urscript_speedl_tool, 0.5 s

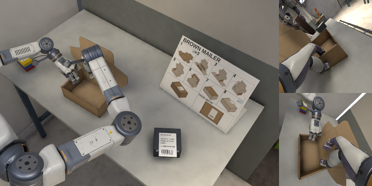R -223 1003 905, 3 100 -3, -34 3 94, 41, tips 15 19 125, 24 74 125, 7 74 125, -10 40 66, -21 39 59. L -343 1168 994, 26 96 -12, -76 28 58, 11, tips 15 -35 123, 23 -60 123, 6 -62 122, -10 -43 55, -22 -42 51. Base. Camera 1219, 0 79 62, 100 0 0

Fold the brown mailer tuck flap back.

speedl(in_tool([-0.006, 0.017, -0.164, -0.06, 0.04, 1.02]), a=5) # right
rq_move(148) # right
set_thumb([0.000, 0.000, 0.000]) # right
set_index([0.000, 0.000, 0.000]) # right
set_middle([0.000, 0.000, 0.000]) # right
set_ring([0.000, 0.000, 0.000]) # right
set_little([0.000, 0.000, 0.000]) # right
speedl(in_tool([0.000, 0.000, 0.000, 0.00, 0.00, 0.00]), a=5) # left
rq_move(226) # left
set_thumb([0.000, 0.000, 0.000]) # left
set_index([0.000, -0.001, 0.000]) # left
set_middle([0.000, 0.000, 0.000]) # left
set_ring([0.000, 0.000, 0.000]) # left
set_little([0.000, 0.000, 0.000]) # left
set_base([0.000, 0.000, 0.000])
